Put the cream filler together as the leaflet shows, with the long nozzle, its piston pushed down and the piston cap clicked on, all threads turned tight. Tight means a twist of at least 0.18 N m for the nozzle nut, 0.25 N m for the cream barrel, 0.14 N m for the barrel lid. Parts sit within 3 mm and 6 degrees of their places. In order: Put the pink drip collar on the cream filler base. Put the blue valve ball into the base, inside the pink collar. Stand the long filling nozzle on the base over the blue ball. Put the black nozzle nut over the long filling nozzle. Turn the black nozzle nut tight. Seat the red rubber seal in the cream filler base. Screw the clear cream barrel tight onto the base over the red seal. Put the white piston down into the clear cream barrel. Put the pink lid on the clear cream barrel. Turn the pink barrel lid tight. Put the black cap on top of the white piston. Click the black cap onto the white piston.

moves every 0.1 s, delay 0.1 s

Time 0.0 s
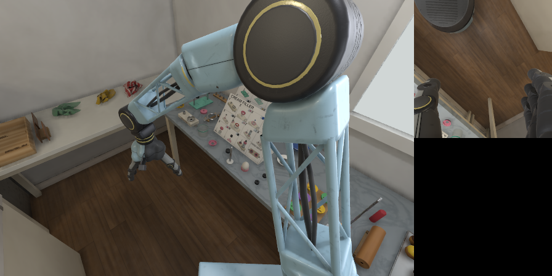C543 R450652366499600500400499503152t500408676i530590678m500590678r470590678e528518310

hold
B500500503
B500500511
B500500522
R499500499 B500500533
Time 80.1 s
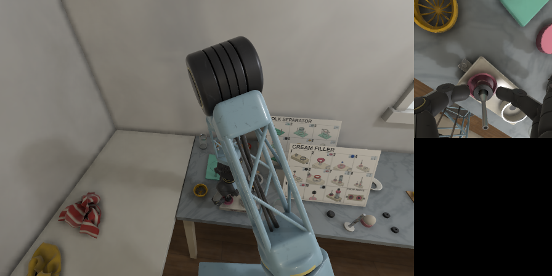C543 R528716372505600503585494553042t500466657i530620661m500531660r470623659e509538333

R500500500500468501500i500504496r500502499
R501500500500456500500i500504496
R499500500500448500500i500502498
R499500500500446501500
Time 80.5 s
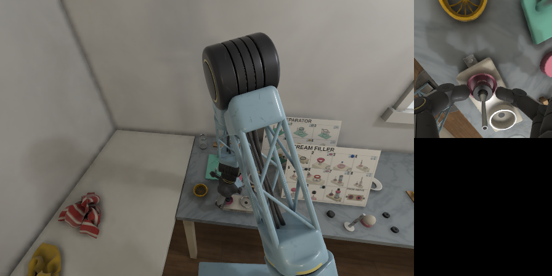C543 R528716373503600505547494588042t500466657i530624657m500531660r470625657e520536336

R500500500500446501500r500501499
R501500499499447501500
R500500499499447501500
R500500500500447501500
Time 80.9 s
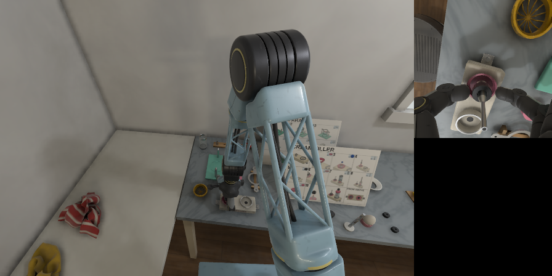C543 R527716373499600505469495595042t500466657i530625657m500531660r470623658e533535339

R501499500500446501500
R501499500500446501500
R501500500500447501500
R501501499500447500500
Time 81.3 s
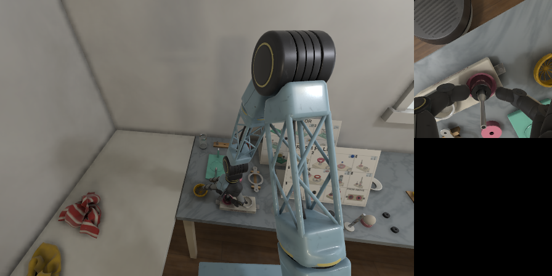C543 R527716372495600503410494543042t500466657i530625657m500531660r470623658e545536341

R500500500500447500500e521504506
R500500500499447500500
R501500500499447501500
R501500500500447501500
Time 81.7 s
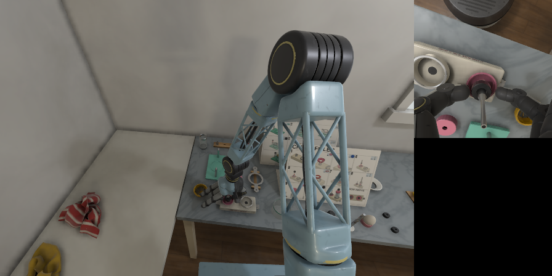C543 R527716372495600499403495476041t500466657i530625657m500531660r470623658e552537343

R501500500500447501500
R500500499500446500500e521507505
R500500500500446500500
R500500500500447500500
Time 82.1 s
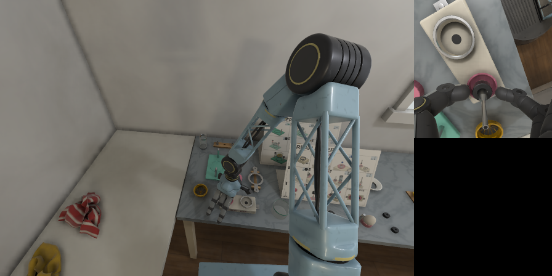C543 R527716372498600495459495409041t500466657i530625657m500531660r470623658e564541346

R501500500499452500500
R501500500499462500500
R500500500500475500500
R500500500500489500500
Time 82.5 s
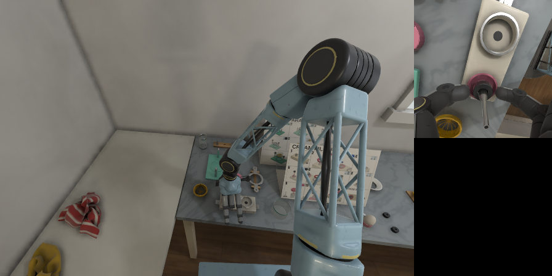C543 R527716372501600495522494403041t500466657i530625657m500531660r470623658e571544348

hold
hold
hold
Rt500504500m500497500
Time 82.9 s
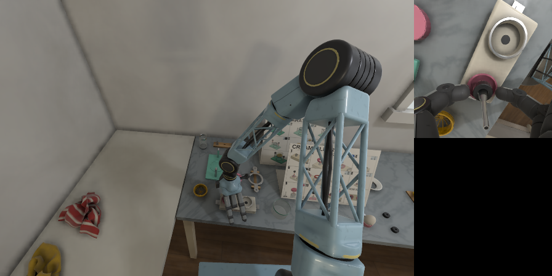C543 R528716372502600495527494404041t500466657i530625657m500531660r470623658e572544348

Rt500506500m500495500
hold
Rm500495500
Rt500503500m500495500
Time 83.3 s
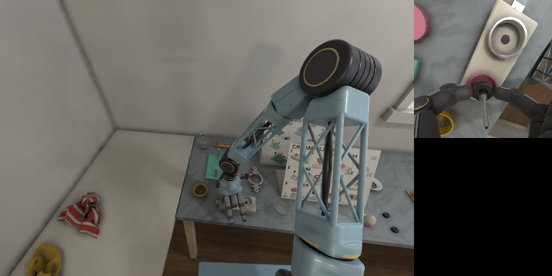C543 R528716372502600495527494404032t500471657i530625657m500527660r470623658e572544348

Rt500498500m500499500
Rt500501499i500497503m500496498r500499500
Rt500503498i500493506m500492496r500496503
Rt500506498i500493506m500489495r500492506
Rt500505498i500492506r500493505
R500500500500506500500t500506498i500492506m500489496r500495503
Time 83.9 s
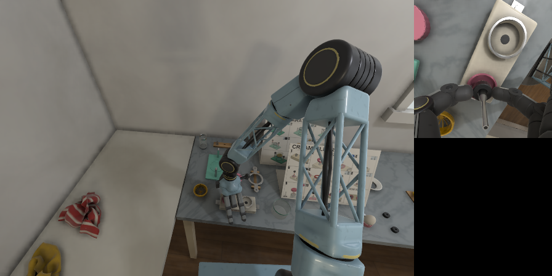C543 R528716372502600495526494404029t500472657i530619662m500524659r470613667e572544348

R499500500500518500500t500506498i500492506m500489496r500498501
R499500500500532500500i500492505m500489496r500501499
R499500500501544500500t500506498i500492505r500503498
R500500500501552500500i500492505
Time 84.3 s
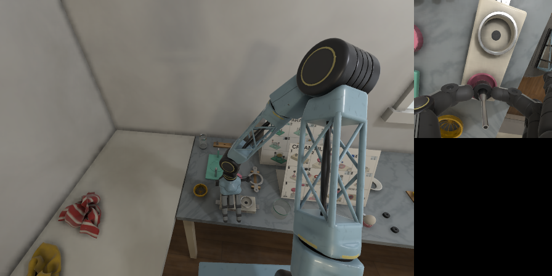C543 R527716372500600494502494400027t500473657i530611668m500523659r470604673e569543348

R500500500500554500500i500492505
R500501500500554500500i500493504
R500501500500554500500
R500500500500554499500
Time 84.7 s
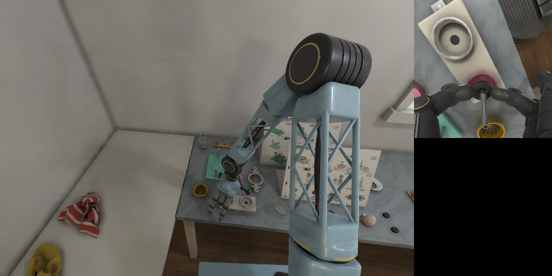C543 R527716372496600497424495435027t500472657i530600674m500523659r470605672e558538344

R500501500500554499500t500507497i500498501r500503498
R499501500500553500500
R499500500500553500500
R499500500500554499500
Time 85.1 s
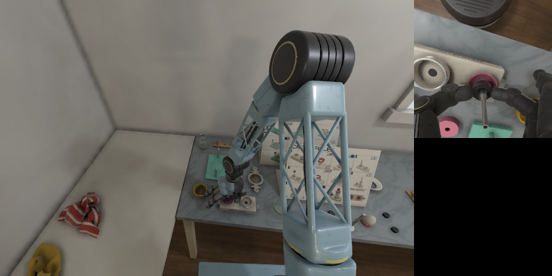C543 R527716372494600500400494499027t500472657i530598675m500523659r470605673e550537343

R499501500500554499500
R499501500500553499500
R499501500500553500500
R499501500500554499500
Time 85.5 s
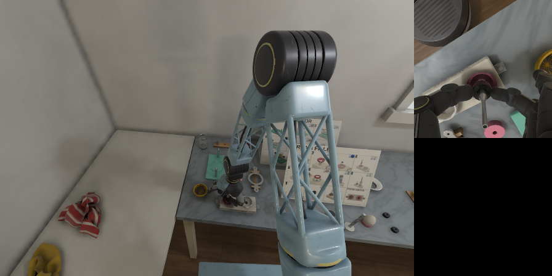C543 R527716373496600504430495571027t500472657i530598675m500522659r470605672e540536340

R499501500500554499500
R498501499500553499500e466502493
R499501499500553499500
R499501499500554499500
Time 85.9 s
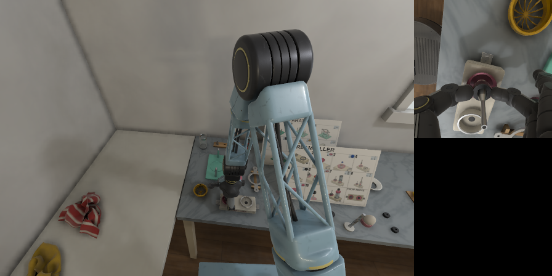C543 R528716373500600505512495599027t500472657i530598675m500523659r470605672e525536337

R499501499500554500500
R499501499500548500500e464507491
R499501499499538499500
R498501500499525499500
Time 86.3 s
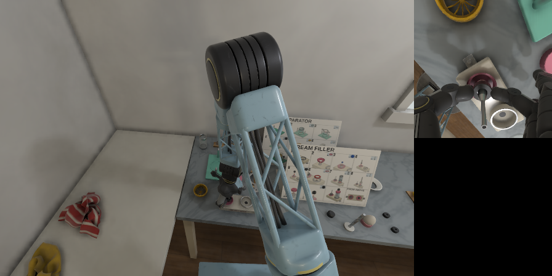C543 R528716373504600504576495565026t500473657i530598675m500523659r470605672e510538333

R499502500500511500500
hold
R499501499
hold
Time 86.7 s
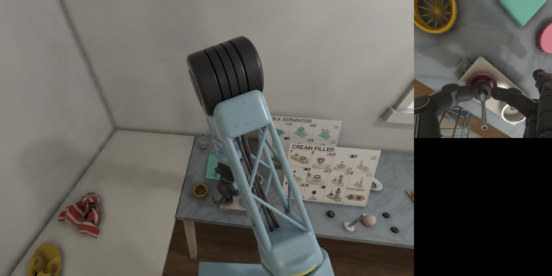C543 R528716373504600503586495551026t500474657i530598675m500523659r470605672e509539333

Rt500503499m500494498r500502499
Rt500499500m500499500r500501500
Rm500501500
Rt500499500
R500501500t500499500
Rt500498500i500502499m500501500r500502499
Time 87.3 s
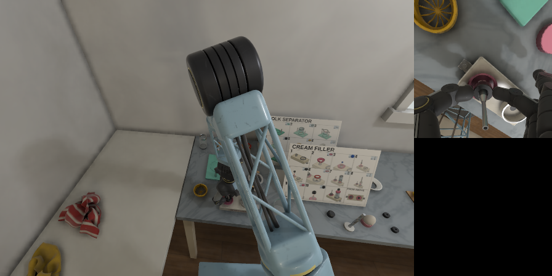C543 R528716373504600503585495552030t500472656i530598675m500526660r470604673e509539333

Rt500494501i500503498m500505500r500503498
Rt500492501i500514491m500506500r500509494
Rt500495501i500516490r500509494
Rt500498501i500516489m500502500r500509494
Ri500513490r500506495
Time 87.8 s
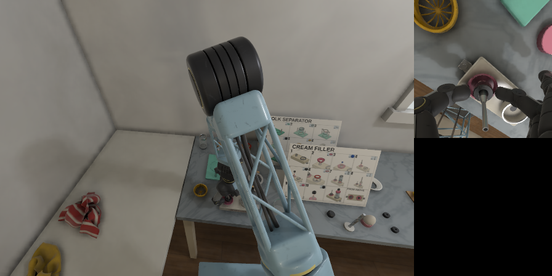C543 R528716372504600503585495552042t500466657i530612667m500531660r470613667e509539333

Ri500510492r500506495
R500500500500494500500i500507494r500509492
R500500500500482500500i500504497r500508493
R500500500500468500500
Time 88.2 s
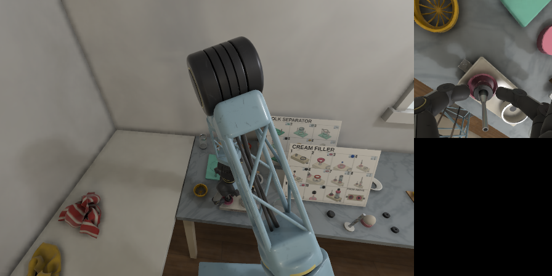C543 R528716373504600503581495558042t500466658i530623658m500531660r470621660e511538333

R501500500500455500500
R500500499500448500500
R499500500500446501500
R500500500500447501500
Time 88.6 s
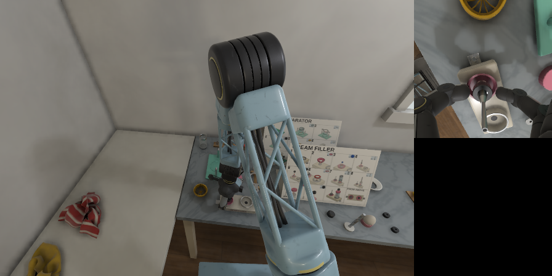C543 R527716372502600505528494596042t500466658i530624657m500531660r470624657e523536337

R501500500499447501500
R500500499499446501500
R500500500500446501500
R501500500500447501500
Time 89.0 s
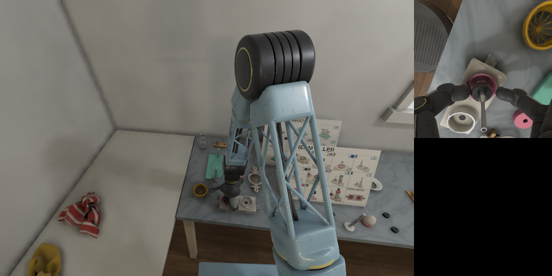C543 R527716372498600505459495591042t500466658i530624657m500531660r470624657e533536339

R501500500500447501500
R500500499500447501500
R500500499500447500500
R501499500500447500500
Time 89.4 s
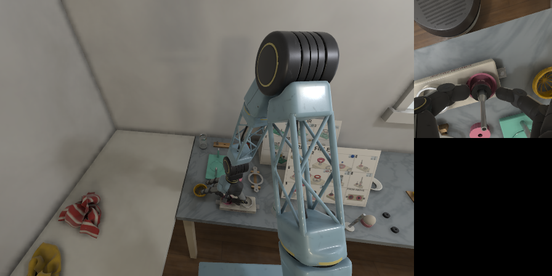C543 R527716372495600502403495525042t500466658i530624657m500531660r470624657e546536342

R501500501499447500500
R501500500499447501500
R500500499500446501500
R500500499500446501500
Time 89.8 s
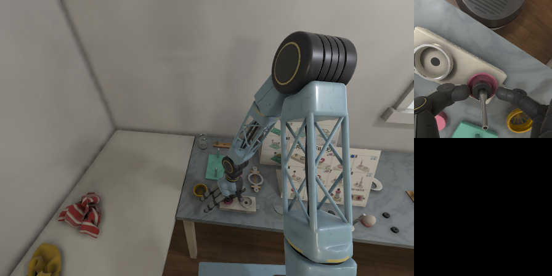C543 R527716372495600497414495448042t500466658i530624657m500531660r470624657e557539345

R501500500500447500500
R501500501500447500500
R501500500500447500500e521509506
R500500500499452500500
